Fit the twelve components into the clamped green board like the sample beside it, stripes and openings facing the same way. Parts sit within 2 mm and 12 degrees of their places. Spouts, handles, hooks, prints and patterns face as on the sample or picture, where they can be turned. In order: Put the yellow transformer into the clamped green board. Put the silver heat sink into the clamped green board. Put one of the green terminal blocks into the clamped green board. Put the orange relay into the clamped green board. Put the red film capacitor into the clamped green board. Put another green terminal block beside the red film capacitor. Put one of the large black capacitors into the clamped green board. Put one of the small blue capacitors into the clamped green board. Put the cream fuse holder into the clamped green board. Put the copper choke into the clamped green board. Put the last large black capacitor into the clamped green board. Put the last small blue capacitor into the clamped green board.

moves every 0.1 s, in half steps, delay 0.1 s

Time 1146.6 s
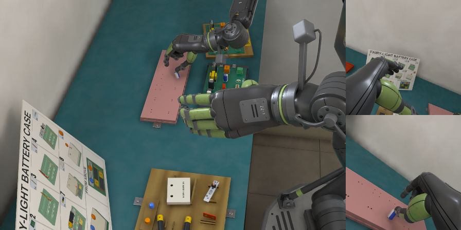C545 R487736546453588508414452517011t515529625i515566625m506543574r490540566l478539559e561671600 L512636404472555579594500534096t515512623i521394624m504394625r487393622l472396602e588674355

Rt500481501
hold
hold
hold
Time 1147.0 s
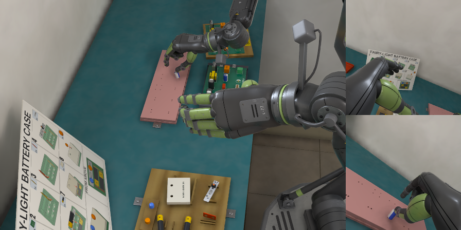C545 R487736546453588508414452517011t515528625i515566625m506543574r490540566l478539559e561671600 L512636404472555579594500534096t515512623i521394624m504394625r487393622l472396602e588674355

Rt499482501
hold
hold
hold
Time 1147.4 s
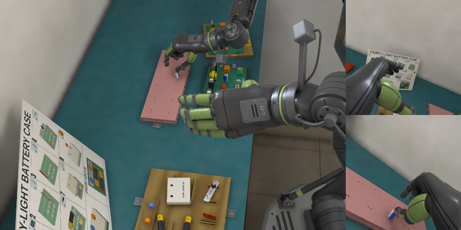C545 R487736546453588508414452517012t515528625i515566625m506543574r490540566l478539559e561671600 L512636404472555579594500534096t515512623i521394624m504394625r487393622l472396602e588674355

Rt500482501
hold
hold
hold
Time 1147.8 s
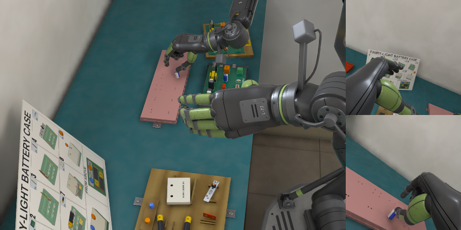C545 R487736546453588508414452517012t515527624i515566625m506543574r490540566l478539559e561671600 L512636404472555579594500534096t515512623i521394624m504394625r487393622l472396602e588674355

Rt500483502
Rt500484502
hold
hold
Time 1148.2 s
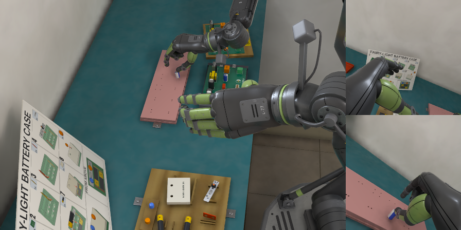C545 R487736546453588508414452517013t515527624i515566625m506543574r490540566l478539559e561671600 L512636404472555579594500534096t515512623i521394624m504394625r487393622l472396602e588674355

Rt500485502
hold
hold
Rt501486502
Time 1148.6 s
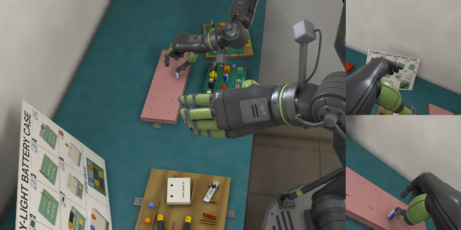C545 R487736546453588508414452516012t515527624i515566625m506543574r490540566l478539559e561671600 L512636404472555579594500534096t515512623i521394624m504394625r487393622l472396602e588674355

hold
hold
Rt500486502
R508516500501500496500t500498500i500498499
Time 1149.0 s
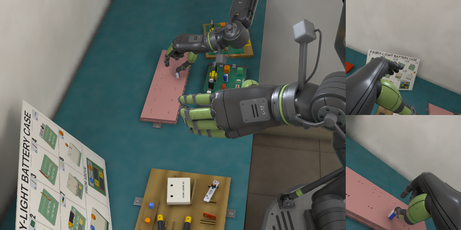C545 R487736546453588508414452516012t515528624i515566625m506543574r490540566l478539559e561671600 L512636404472555579594500534096t515512623i521394624m504394625r487393622l472396602e588674355

R517518498499500489500t500507498i501491498m500500498r500500499l501500499e495494497
R517518498499500481500t501514496i503484496m500500497r500500497l501500497
R506512501496500474500t501514496i503482494m500500497
R497506503495500470500t501509498i502488496m500500497r500500497
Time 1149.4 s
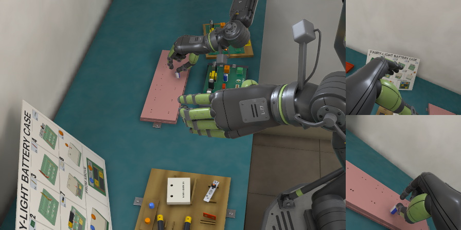C545 R489739546459591507411459517000t516539621i516558623m506543572r490540565l479539558e561669600 L512636404472555579594500534096t515512623i521394624m504394625r487393622l472396602e588674355

R495502503494500468500t499485505i498511503m500500502r500500502l500500502
R496504501494500466500t499486504r500500502l500500502
R498508501494500466500t499484504m500500502
R499512504494500466500t499483504m500500502r500500502l500500501
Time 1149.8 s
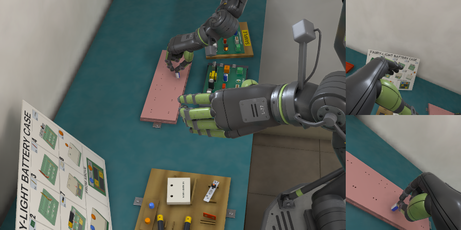C545 R489739546481598503404481518000t516542621i516560625m506543573r490540564l479539558e560665599 L512636404472555579594500534096t515512623i521394624m504394625r487393622l472396602e588674355

R499514504495500464500t499482504l500500501e479480485
R500518502494500466500t500482504e476482482
R501520502494500468500t500484503e478488480 Le502498499
R499510504496500474500t501494501
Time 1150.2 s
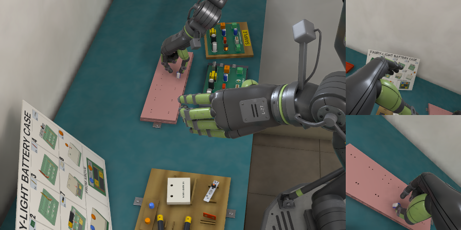C545 R488740546506600499402506519012t514527624i515564625m506543574r490540566l478539559e556660596 L512636404472555579594500534096t515512623i521394624m504394625r487393622l472396602e588673355

R503508503497500479500t501497501
R503506503498500485500t501499501
R500500502499500489500t500505500
R500498500498500491500t500507499
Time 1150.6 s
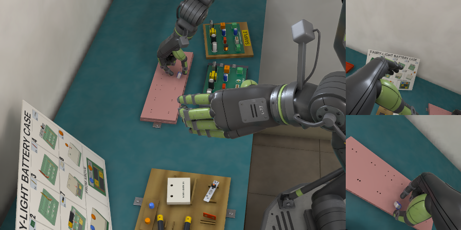C545 R489742546522597495404523518017t515522625i515564625m506543575r490540566l478539559e553659593 L512636404472555579594500534096t515512623i521394624m504394625r487393622l472396602e588673355

hold
R502498500500500500500t500506499
Rt500506499
Rt501507499
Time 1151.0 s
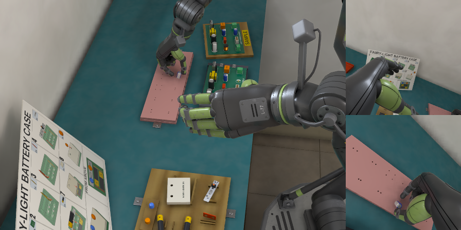C545 R489742546526596495405526518013t514525625i515564625m506543575r490540566l478539559e552659593 L512636404472555579594500534096t515512623i521394624m504394625r487393622l472396602e588673355

hold
Rt501507498
Rt501507498
Rt501507498
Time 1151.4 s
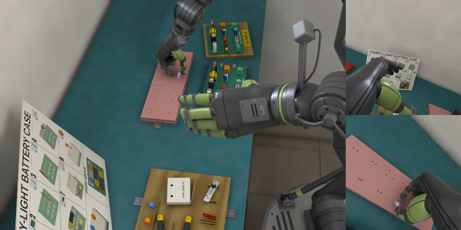C545 R489742546526596495405526518012t514527625i515564625m506543575r490540566l478539559e552659593 L512636404472555579594500534096t515512623i521394624m504394625r487393622l472396602e588673355

Rt501508498
hold
hold
hold
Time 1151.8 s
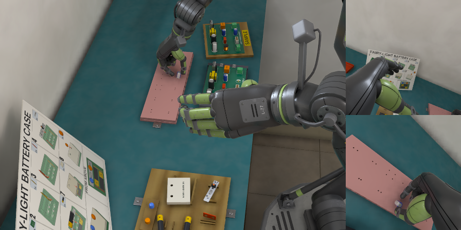C545 R489742546526596495405526518011t515528624i515564625m506543575r490540566l478539559e552659593 L512636404472555579594500534096t515512623i521394624m504394625r487393622l472396602e588673355

Rt502508498
hold
Rt502508499
hold
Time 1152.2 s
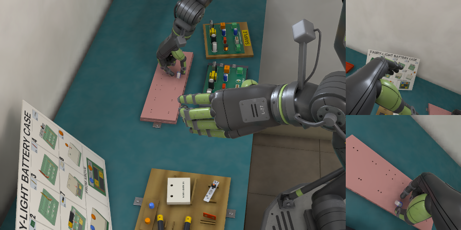C545 R489742546526596495405526518010t515529624i515564625m506543575r490540566l478539559e552659593 L512636404472555579594500534096t515512623i521394624m504394625r487393622l472396602e588673355

hold
hold
hold
hold
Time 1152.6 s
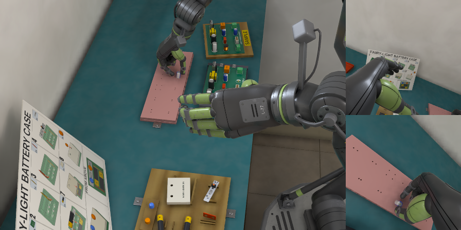C545 R489742546526596495405526518009t515529625i515564625m506543575r490540566l478539559e552659593 L512636404472555579594500534096t515512623i521394624m504394625r487393622l472396602e588673355

hold
hold
hold
hold
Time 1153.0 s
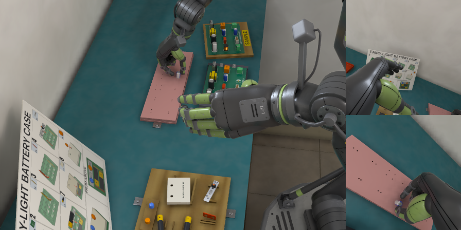C545 R489742546526596495405526518009t515530625i515564625m506543575r490540566l478539559e552659593 L512636404472555579594500534096t515512623i521394624m504394625r487393622l472396602e588673355

hold
Rt502507498
hold
hold
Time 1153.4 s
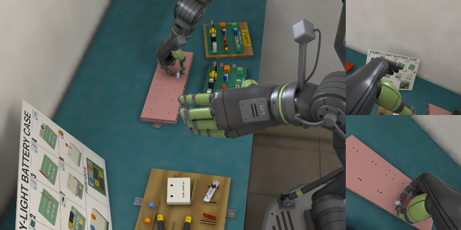C545 R489742546526596495405526518009t515530624i515564625m506543575r490540566l478539559e552659593 L512636404472555579594500534096t515512623i521394624m504394625r487393622l472396602e588673355

hold
Rt502506499
Rt502505499
hold
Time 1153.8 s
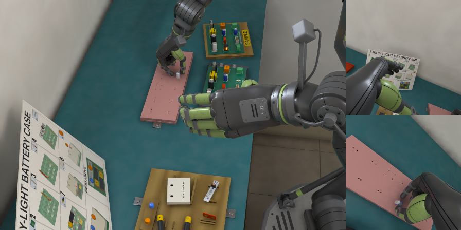C545 R489742546526596495405526518008t515531624i515564625m506543575r490540566l478539559e552659593 L512636404472555579594500534096t515512623i521394624m504394625r487393622l472396602e588673355

hold
hold
Rt501504499
hold
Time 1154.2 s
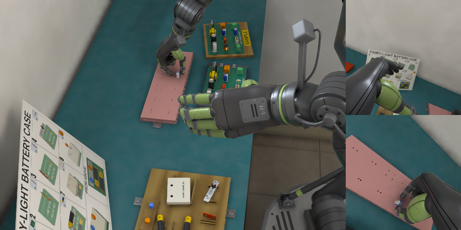C545 R489742546526596495405526518008t515531624i515564625m506543575r490540566l478539559e552659593 L512636404472555579594500534096t515512623i521394624m504394625r487393622l472396602e588673355

hold
hold
Rt502503499
hold
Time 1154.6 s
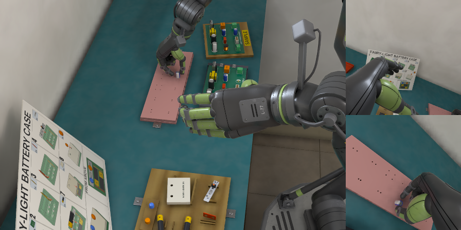C545 R489742546526597495405526518008t515531624i515564625m506543575r490540566l478539559e552659593 L512636404472555579594500534096t515512623i521394624m504394625r487393622l472396602e588673355

Rt502503500
Rt501502500
hold
hold
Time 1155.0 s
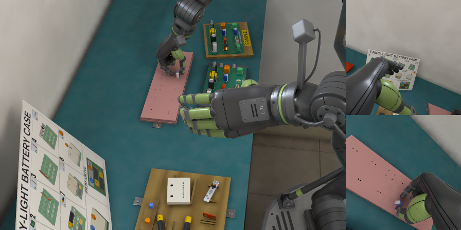C545 R489742546526597495405526518008t515530624i515564625m506543575r490540566l478539559e552659593 L512636404472555579594500534096t515512623i521394624m504394625r487393622l472396602e588673355

Rt501500500i500496500
R500498498500500502500t500499500
Ri500496500
Ri500496500
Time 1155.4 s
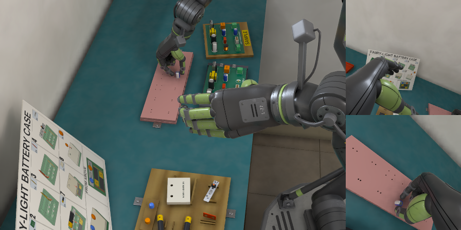C545 R489742546526597495405526518008t515530624i515563625m506543575r490540566l478539559e552659593 L512636404472555579594500534096t515512623i521394624m504394625r487393622l472396602e588673355

Ri500496500
Ri500496500
Ri500495500
Ri500495500
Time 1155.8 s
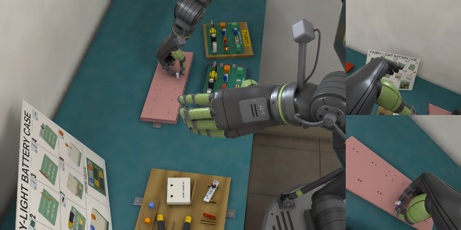C545 R488742546525597495405525518007t515529624i516558626m506543575r490540566l478539559e552659593 L512636404472555579594500534096t515512623i521394624m504394625r487393622l472396602e588673355

Rt500502500i500498499
R502498500t502518494i503483492m500500498r500500498l501500499
Rt504533487i506470483m500500497r500500497l501500497
Rt505540480i508463476m500500497
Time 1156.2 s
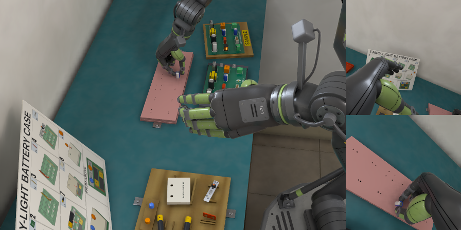C545 R488742546525597495405525518004t515530624i516555625m506543574r490540566l479539559e552659593 L512636404472555579594500534096t515512623i521394624m504394625r487393622l472396602e588673355

Rm500500497r500500497
Rt506539480m500500497r500500497l500500498
R502498500500500502500m500500497l501500498
R500498500500500506500i508463476m500500497r500500497l500501498
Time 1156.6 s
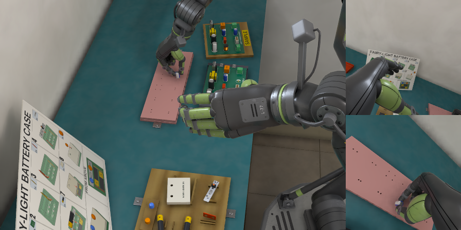C545 R488742546525597495405525518001t514532624i517554625m506544570r490540562l479539556e552659593 L512636404472555579594500534096t515512623i521394624m504394625r487393622l472396602e588673355

R500498502501500511500m500500497r500500497l500501498
R500498502501500513500
R498498501501500511500m500500497r500501497l500501498
hold
